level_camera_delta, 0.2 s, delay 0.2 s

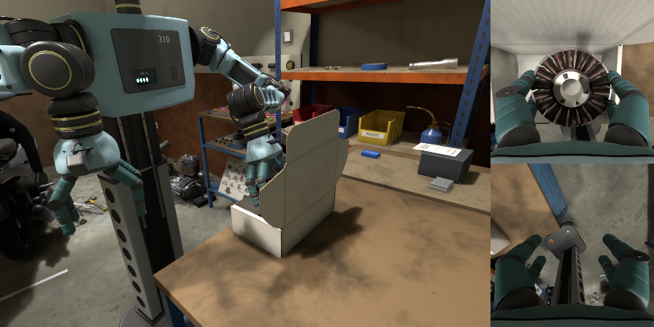R -242 227 368, 0 100 1, -92 1 -40, 87, tips 19 -52 131, 19 52 132, -19 51 131, -19 -51 131. L 58 304 549, 29 92 -28, -70 0 -72, 99, tips 19 56 131, 19 -59 132, -19 -59 132, -19 56 132. Base. Camera 1257, -2 39 92, 100 6 0

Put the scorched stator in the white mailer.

R500500500500500500499t500500500i500500500m500500500r500500500 L500571502500500500485t499457498i502565490m502564490r502436489 B500500500
